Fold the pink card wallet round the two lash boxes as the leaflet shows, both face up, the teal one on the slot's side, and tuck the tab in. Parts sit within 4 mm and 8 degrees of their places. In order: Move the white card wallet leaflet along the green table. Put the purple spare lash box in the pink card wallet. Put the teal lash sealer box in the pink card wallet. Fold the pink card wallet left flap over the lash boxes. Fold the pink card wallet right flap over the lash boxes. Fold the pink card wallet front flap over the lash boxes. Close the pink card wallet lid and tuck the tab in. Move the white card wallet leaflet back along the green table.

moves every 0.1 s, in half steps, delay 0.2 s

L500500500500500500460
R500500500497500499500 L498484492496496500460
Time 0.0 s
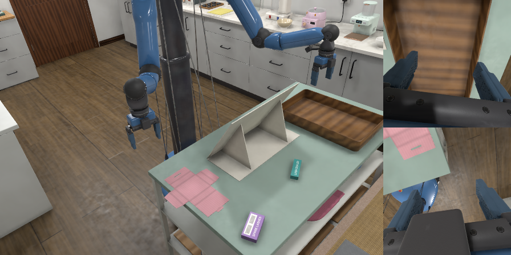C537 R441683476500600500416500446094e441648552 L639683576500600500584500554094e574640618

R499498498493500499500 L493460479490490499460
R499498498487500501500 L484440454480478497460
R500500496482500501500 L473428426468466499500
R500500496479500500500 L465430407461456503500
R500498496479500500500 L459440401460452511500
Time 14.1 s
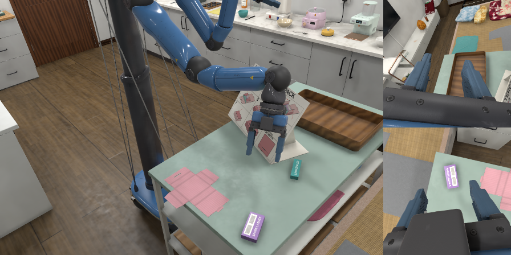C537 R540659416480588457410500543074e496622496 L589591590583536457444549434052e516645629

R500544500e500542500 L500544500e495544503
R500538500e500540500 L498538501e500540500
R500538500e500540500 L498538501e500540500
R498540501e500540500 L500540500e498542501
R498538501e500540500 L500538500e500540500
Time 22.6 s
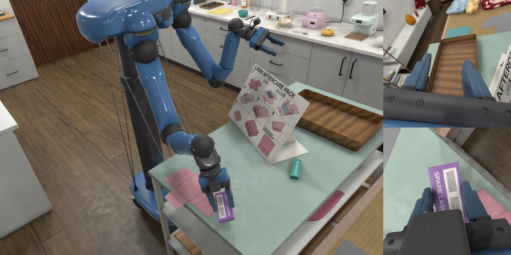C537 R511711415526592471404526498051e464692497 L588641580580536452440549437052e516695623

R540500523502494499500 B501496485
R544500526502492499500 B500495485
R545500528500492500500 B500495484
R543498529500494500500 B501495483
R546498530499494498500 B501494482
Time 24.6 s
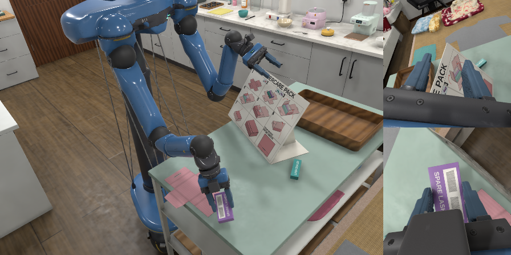C537 R510711415526592471403526498051e452690490 L569641523562536431424549458052e514695586

R566498541499490498500 B501492475
R566498541499490498500 B501492475
R565498540500490500500 B501493476
R565498540500490500500 B500493476
R564500542500490500500 B500493475
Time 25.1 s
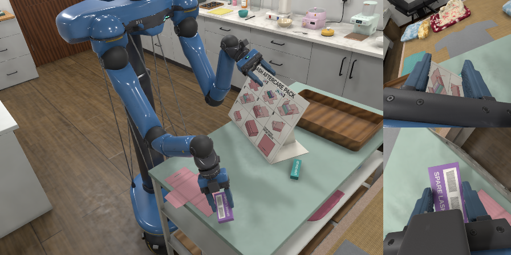C537 R510711414526592471404527498051e448689488 L560641507555536425420549465052e511695575

R564498542500490500500 B501492476
R563498540502492499500 B501492476
R563500536502492499500 B501493477
R561500537500490500500 B501493477
R562496539499490498500 B501493477
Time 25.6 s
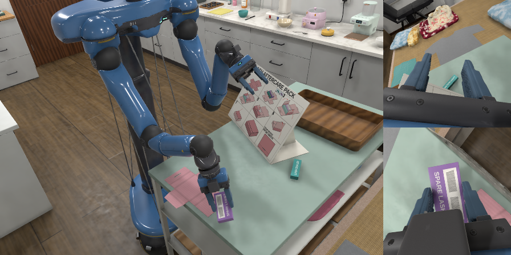C537 R510711415525592471404526499051e445686486 L550641492548536420417549473052e507695564

R560498538499490498500 B500493477
R557500537500492500500 B500494478
R556498535500492500500 B500494479
R556498535500492500500 B501494479
R555500534500492500500 B501493480
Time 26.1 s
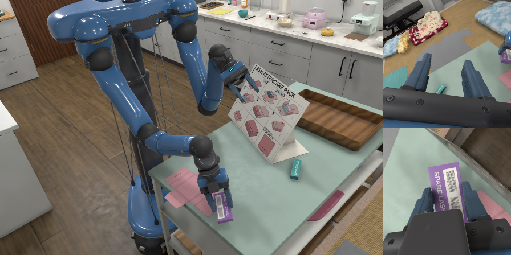C537 R510711415526592471404526499051e441683485 L539641479541536416415549480052e503695554

R553500530500492500500 B501494481
R550498529500492500500 B500494481
R549498530499492498500 B500494481
R546498530499492498500 B501495483
R543498529502494499500 B501495484
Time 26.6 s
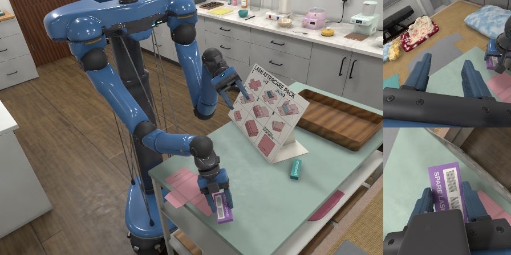C537 R509711414525592471403526499051e439679484 L528641468534536413414549487052e498695546

R544500526500494500500 B500495484
R540500523500494500500 B500495485
R536498524500494500500 B501496486
R533498523500494500500 B501496487
R534498520 B500497488
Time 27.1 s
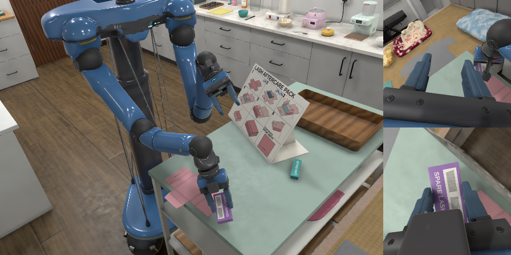C537 R509711414526592471404526499051e437676484 L519641460529536411413549492052e493695540

R530498518500496500500 B500497489
R528498517500496500500 B500497490
R525498516500496500500 B500497491
R520498512500496500500 B500497492
R517500511 B501498493
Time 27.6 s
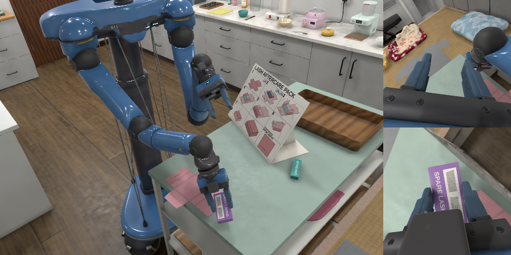C537 R509711414525592471404526499051e436673484 L512641455525536410413549496052e490695535

R516500509499498498500 B501498494
R514500508 B500498495
R508500507500498500500 B500499496
R505498504 B500500497
R505498504
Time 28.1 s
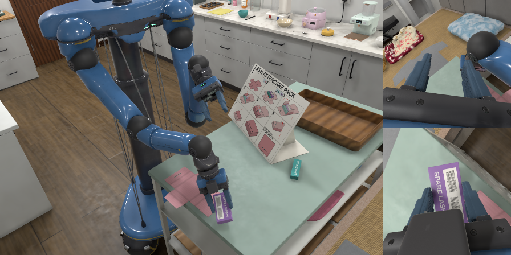C537 R509711414526592470404527499051e435671483 L509641452523536410413549498052e488695533

hold
hold
hold
L520514496507500501500
L544532489515500503500
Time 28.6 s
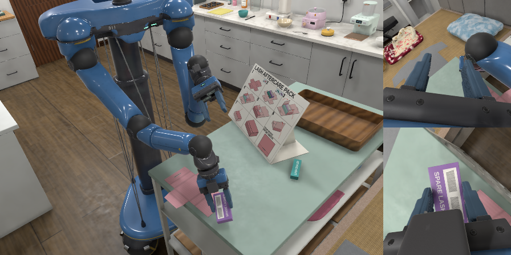C537 R509711414526592470404527499051e435671484 L508641452522536410413549498052e488695532

L567552486523500504500
L584566483528500505500
L591572487531502506500
L589572492533502507500
L587572496533500507500
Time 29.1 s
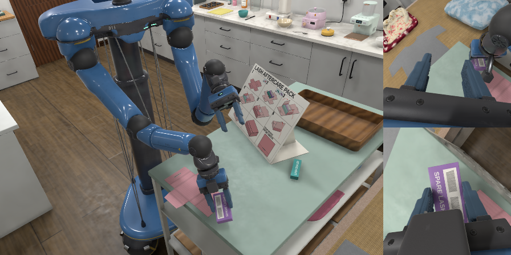C537 R509711414526592470404527499051e435671484 L524654448520554418411545508052e495693532

L585574501533500507500
L586576507533502507500
L586576512535502506500
L583578518535502506500
L579578523535502506500
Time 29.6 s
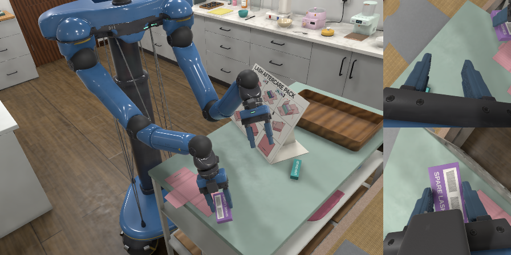C537 R509711414526592470404527499051e435671484 L549676448514578440409534523052e508687530

L578578530536502508500
L577578535538502507500
L573578542538500507500
L570578548538500507500
L563574552535502506500
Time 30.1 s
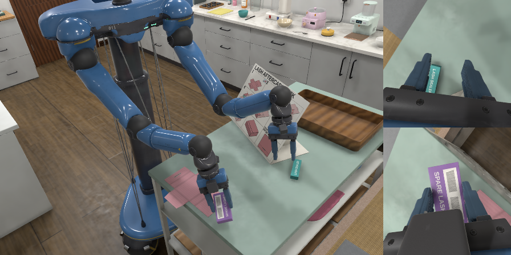C537 R509711414526592470404527499051e435671484 L571698456507595471408517534052e519679528

L553564551531502506500
L537546539523502504500
L522526524514500501500
L509512511507500501500
hold
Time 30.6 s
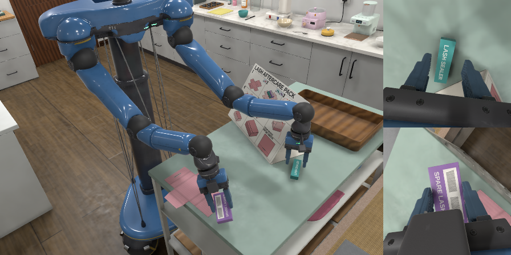C537 R509711414526592470404527499051e435671484 L585715469500600498407501538052e529668526

hold
hold
L503518505
L506536511
L507542512499502498500
L507540512
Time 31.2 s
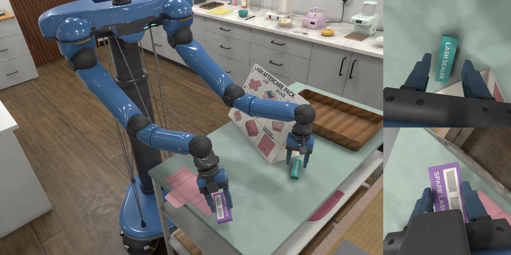C537 R509711414526592470404527499051e435671484 L586718470500600500407500538052e530667526

L506532511
L505520509
hold
hold
L500498500500500500473
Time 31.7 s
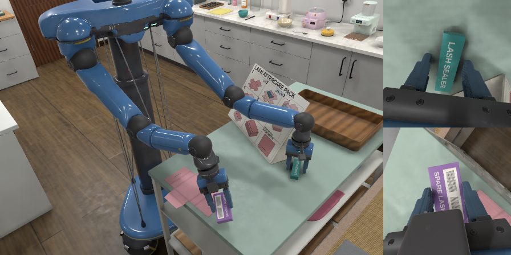C537 R509711414526592470404527499051e435671484 L588727473500600500408500539052e530670528

hold
hold
hold
hold
hold
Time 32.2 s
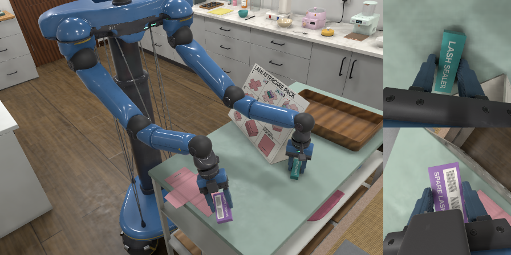C537 R509711414526592470404527499051e435671484 L588728473500600500408500539031e530670528

hold
L500500500500500500496
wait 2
R500496500 L498496501
R500488500e500488500 L498488501e498490501
R500474500e500474500 L500474500e500474500
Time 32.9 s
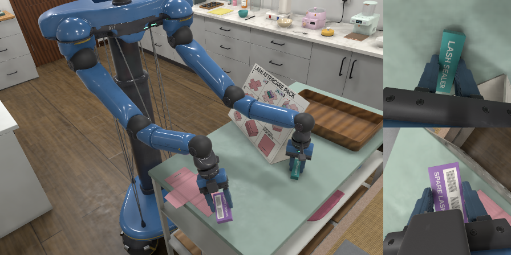C537 R509711414526592470404527499051e435671484 L588728473500600500408500539029e530670528

R498462501e500464500 L500462500e500462500
R499452503e500460500 L498452501e500460500
R499450503e502458499 L498450501e500460500
R500452500e502458499 L498454501e500460500
R500458500e500460500 L500458500e500460500
